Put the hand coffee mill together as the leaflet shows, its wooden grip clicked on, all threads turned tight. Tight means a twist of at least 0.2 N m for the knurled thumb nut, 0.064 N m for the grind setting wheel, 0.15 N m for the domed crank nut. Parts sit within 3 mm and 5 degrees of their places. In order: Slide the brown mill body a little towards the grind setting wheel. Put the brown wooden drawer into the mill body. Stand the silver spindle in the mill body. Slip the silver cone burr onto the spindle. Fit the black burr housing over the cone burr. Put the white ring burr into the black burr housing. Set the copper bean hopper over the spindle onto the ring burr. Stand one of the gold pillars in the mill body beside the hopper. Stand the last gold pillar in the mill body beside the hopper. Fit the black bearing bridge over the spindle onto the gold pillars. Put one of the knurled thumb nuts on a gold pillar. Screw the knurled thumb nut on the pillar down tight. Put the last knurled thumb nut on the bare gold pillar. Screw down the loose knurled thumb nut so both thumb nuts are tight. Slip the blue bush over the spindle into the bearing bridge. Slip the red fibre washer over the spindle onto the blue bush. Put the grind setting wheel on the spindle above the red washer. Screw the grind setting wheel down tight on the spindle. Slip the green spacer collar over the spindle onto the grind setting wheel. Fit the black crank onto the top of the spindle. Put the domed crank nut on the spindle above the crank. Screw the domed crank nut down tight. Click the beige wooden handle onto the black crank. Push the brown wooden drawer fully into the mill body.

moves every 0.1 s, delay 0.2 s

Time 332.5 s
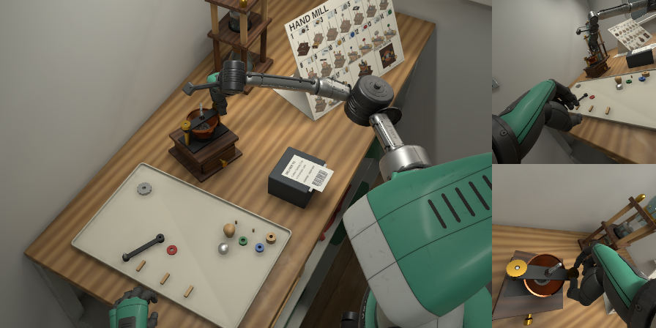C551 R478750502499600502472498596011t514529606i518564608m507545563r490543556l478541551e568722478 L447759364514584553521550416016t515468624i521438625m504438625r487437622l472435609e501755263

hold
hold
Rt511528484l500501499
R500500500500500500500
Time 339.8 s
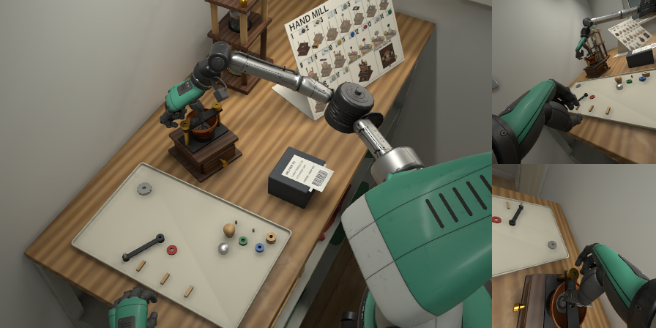C551 R457750485500600500403500476019t517523606i517570607m506544574r490540566l479539560e557724474 L447759364514584553521550416016t515468624i521438625m504438625r487437622l472435609e501755263

Rt500498500i500495500
Rt500497500i500495500
Ri500495500
R500501500t500504499i501497498
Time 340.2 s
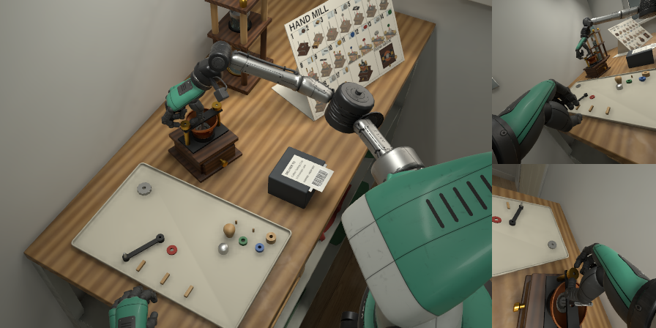C551 R457750485500600500403500476013t517526606i518564608m506544574r490540566l479539560e557724474 L447759364514584553521550416016t515468624i521438625m504438625r487437622l472435609e501755263

R501501500i501497498m500500499r500500499l500500499
Rt501506499i501496498m500500498r500500498l500500498
R500502499i501494498m500500497r500500497
R500503499t500505498i501492497l500500498
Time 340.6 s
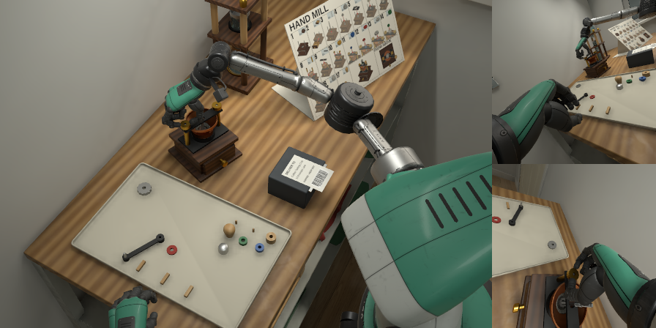C551 R457750485500600500403500476011t517527606i518564608m506544573r490540565l479539559e557724475 L447759364514584553521550416016t515468624i521438625m504438625r487437622l472435609e501755263

R500505499m500500498
R500506500t500506498i501491496
hold
Rt501507497i502489495m500500499r499501499l500500499
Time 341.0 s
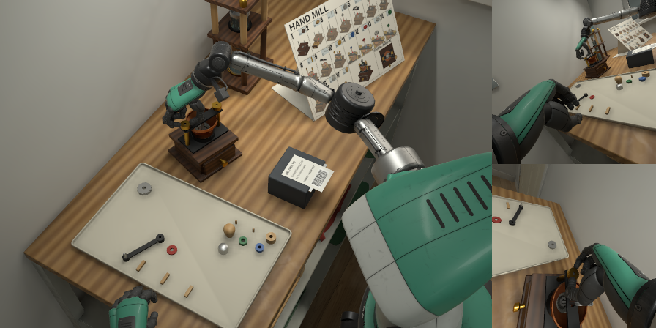C551 R457750485499600500403499476011t517528606i518564608m506544570r490540563l479539557e558724475 L447759364514584553521550416016t515468624i521438625m504438625r487437622l472435609e501755263

R499507500
hold
Rt501509496i502487494m500500499r500500499
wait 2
R499507500500503499500t501511495i503486493m500500499l501501499
R499507500500507499500
R499507500500510499500t502512495i503485492r500500499
R500507500500511499500
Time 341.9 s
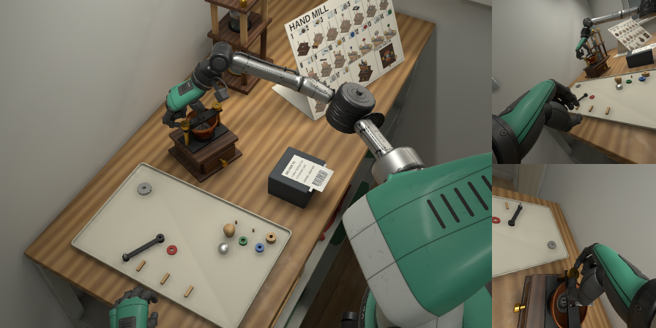C551 R457750485500600500402500482011t516528606i519564608m506544568r490541561l479540555e558724475 L447759364514584553521550416016t515468624i521438625m504438625r487437622l472435609e501755263

R499507500500511499500t502513495i502483492m500500499
R499507500500511499500t504514494r500501499l500500499
R499507501500511500500i503482491
R499507501500512500500t506515493i504482490
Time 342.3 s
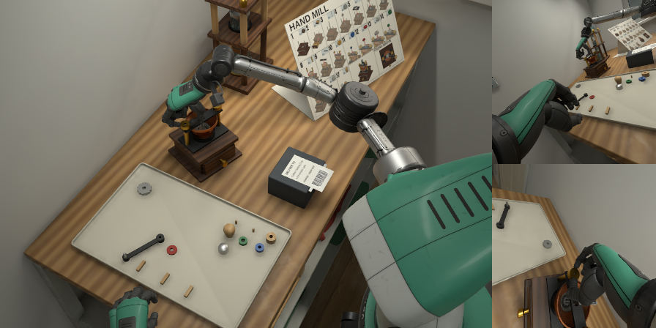C551 R457750484500600500400500494011t513528606i518564608m506544567r490541560l479540555e560724476 L447759364514583553521550416016t515468624i521438625m504438625r487437622l472435609e501755263

R499507501500512499500
R499507501500512499500t507516492i503481489m500500499r500500499
R499507501500509499500
Rt508517492i503480489
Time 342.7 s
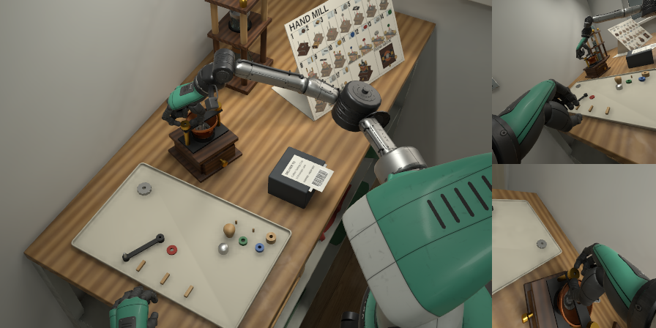C551 R458750485499600500401499512010t513528606i520564608m506544567r490542559l479540554e562724476 L447759364514584553521550416016t515468624i521438625m504438625r487437622l472435609e501755263

R499507499500502499500
Rt507518492i501479488l500501499
Rt508519491i502478487m500501499r500500499
R499507500500503499500
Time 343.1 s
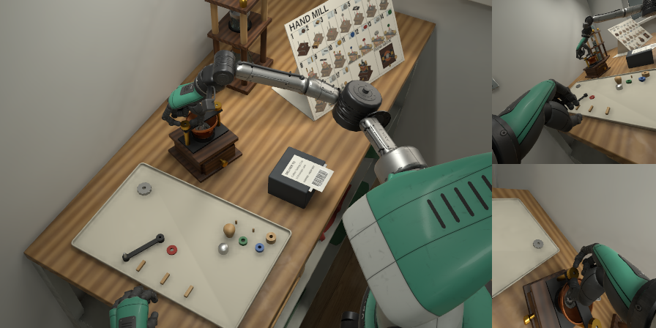C551 R458750485500600500401500514010t513529606i519564608m506544566r490542559l478541554e562724476 L447759364514584553521550416016t515468624i521438625m504438625r487437622l472435609e501755263

R499508500500507499500t509520490
R499508500500510500500t510521489r500501499
R499508500499512500500i505477486
R499508500499512499500t511522488m500500499
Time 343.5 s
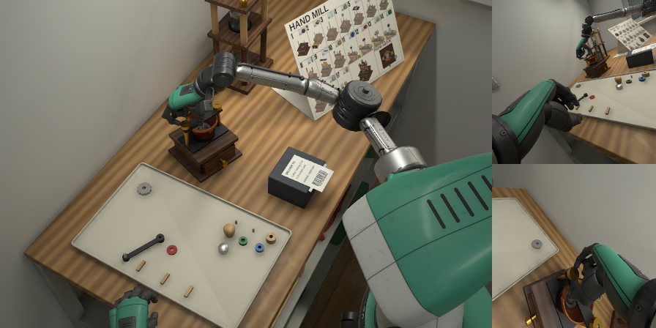C551 R458750484499600500403499522011t511529606i518564608m506545565r490542558l478541553e562724476 L447759364514584553521550416016t515468624i521438625m504438625r487437622l472435609e501755263

R499508500500512499500
R500508501500512499500t512523488i505476485l500500499
R500509501500513499500t513524487i506475484
R500509500500513499500
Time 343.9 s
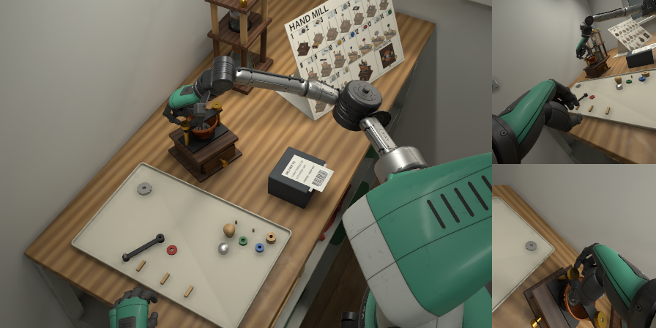C551 R458750484499600500407499537010t510529606i518564608m506545565r490543558l478541552e562724476 L447759364514584553521550416016t515468624i521438625m504438625r487437622l472435609e501755263

R500509500500513499500t514525486m500500499r500500499
R500509501499510499500
R500509501500506499500t515526485i506473482
R499509500500503499500
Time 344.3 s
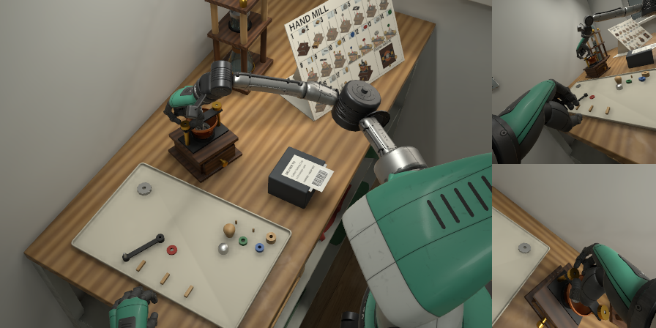C551 R458750485499600500413499549010t511529606i518564608m506545564r490542557l478541552e561724476 L447759364514584553521550416016t515468624i521438625m504438625r487437622l472435609e501755263

hold
Rt514527484m500500499r499501499l500501499
R499501501500500500500
hold
hold
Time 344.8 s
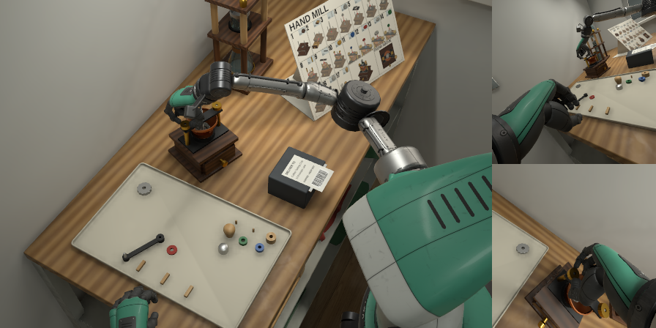C551 R458750485499600500413499549010t511529606i518564608m506545563r490543556l478542551e561724476 L447759364514584553521550416016t515468624i521438625m504438625r487437622l472435609e501755263

hold
R500500500500500500500t514528482
hold
hold
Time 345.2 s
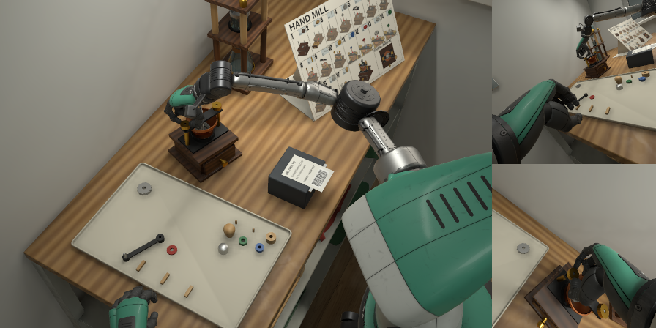C551 R458750485500600500412500547010t512529607i518564609m506545563r489543556l478542551e561724476 L447759364514584553521550416016t515468624i521438625m504438625r487437622l472435609e501755263

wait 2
Rt508515493i502484492
Rt500499500i500499500
Ri500501500
Rt500498500i500502500
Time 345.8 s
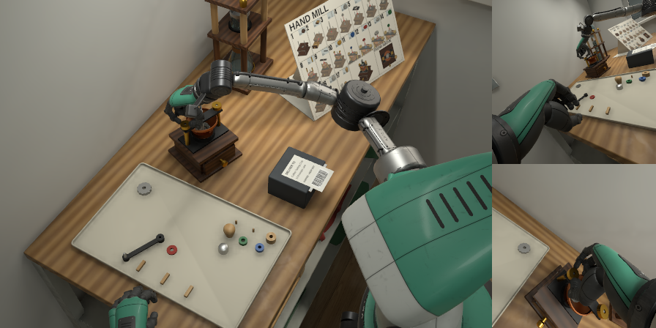C551 R458750484499600500412500547010t512529607i518564609m506545563r489543556l478542551e561724476 L447759364514584553521550416016t515468624i521438625m504438625r487437622l472435609e501755263

Rt500497500i500503500
Rt500496500i500503500
Rt502495500i500505499m500499504r500498503l501498502
Rt503497500m500498507r500499503l500499502
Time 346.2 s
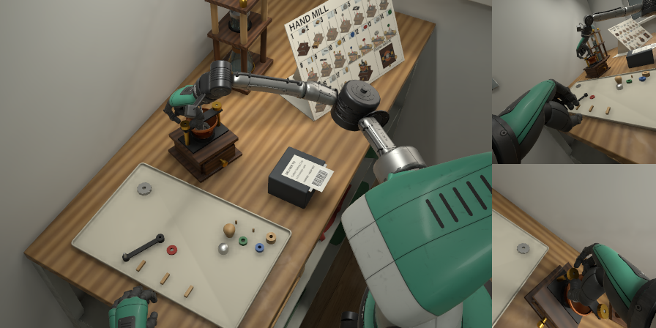C551 R458750485499600500412500548016t512525607i518567609m506545563r489543556l478542551e561724476 L447759364514584553521550416016t515468624i521438625m504438625r487437622l472435609e501755263

Rt504499500m500499509r500498506l500499504
Rr500500504l500499503
Rm500501504r500500503l501498504
Rr500500502l501499503
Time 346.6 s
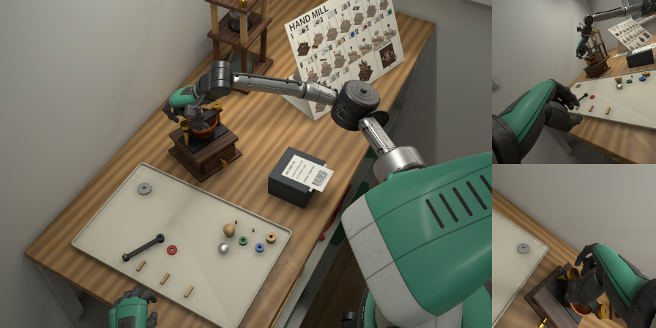C551 R458750485499600500412500548019t516523607i518571608m506543572r490541562l478540555e561724476 L447759364514584553521550416016t515468624i521438625m504438625r487437622l472435609e501755263

Rt501500500i499499500m500500502r500500502l501499503
Rr500500502l501500502
Rr500500502
R500496500500502500500l500500501
R500490500500503499500r500499501l500500501
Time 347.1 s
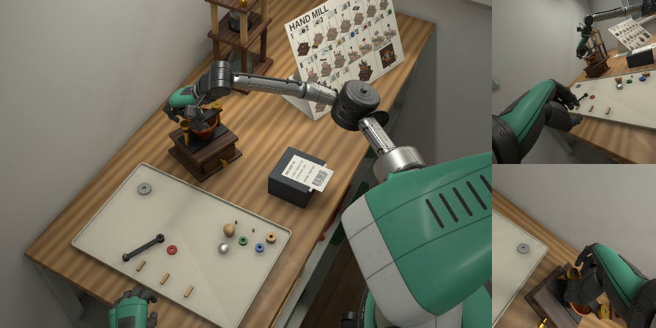C551 R458750485499600500412500548018t517523607i517570608m506543574r490541565l479539559e561724476 L447759364514584553521550416016t515468624i521438625m504438625r487437622l472435609e501755263

R502482496499500499500
R507475491499495499500
R511480485499490499500
R514494481498485499500
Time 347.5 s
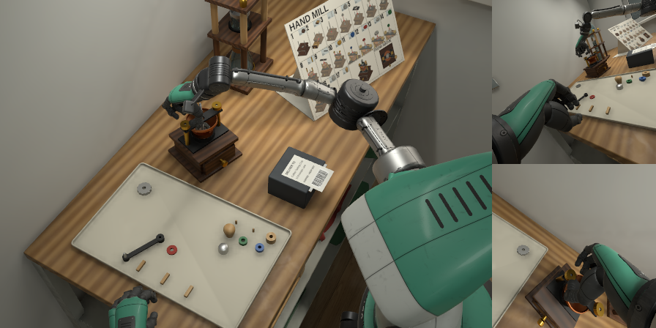C551 R459742482501600499411501546018t517523607i517570608m506543574r490540566l478539560e560722475 L447759364514584553521550416016t515468624i521438625m504438625r487437622l472435609e501755263

R516508478497481499500
R517513477497480498500
R517513476497480498500
R517514475497480498500
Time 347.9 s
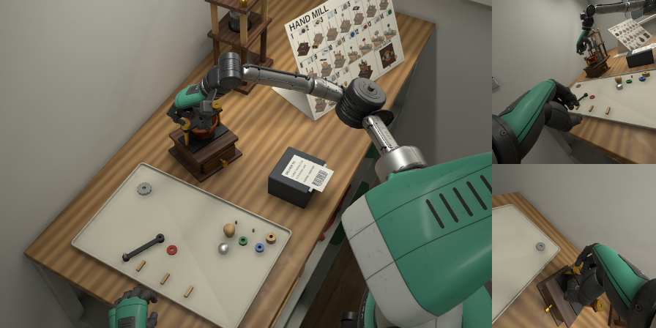C551 R465744474503600497403503525018t517523607i517570608m506543574r490540566l478539560e566723477 L447759364514584553521550416016t515468624i521438625m504438625r487437622l472435609e501755263

R517514475497480499500
R517514475496480499500
R517514475496480498500
R517514475497480498500
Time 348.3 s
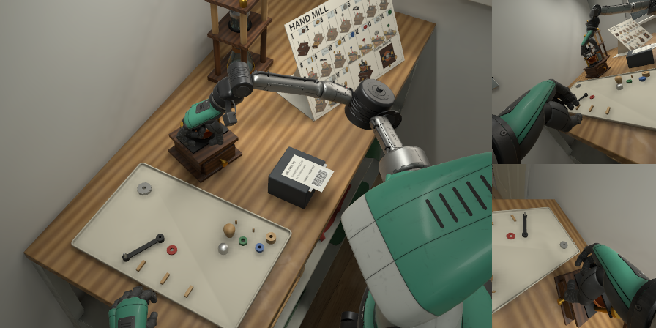C551 R472750464506600494400505496018t517523607i517570608m506543574r490540566l478539560e572726479 L447759364514584553521550416016t515468624i521438625m504438625r487437622l472435609e501755263

R517513475497480498500
R517514475497480498500e506501501
R517514475497481498500
R517514475497481498500
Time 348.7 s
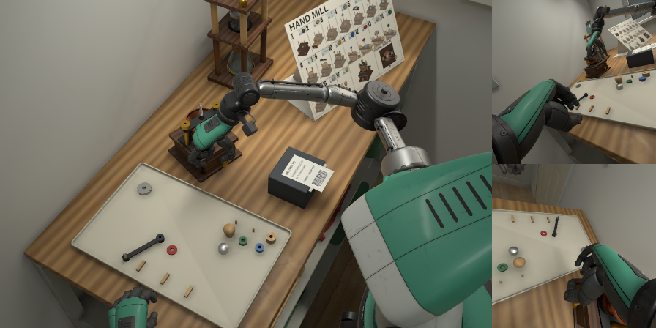C551 R479756453510599492406507468018t517523607i517570608m506543574r490540566l478539560e575728480 L447759364514584553521550416016t515468624i521438625m504438625r487437622l472435609e501755263

R517514475497480498500
R517513475497480498500
R517514474497480498500
R517514475497480498500
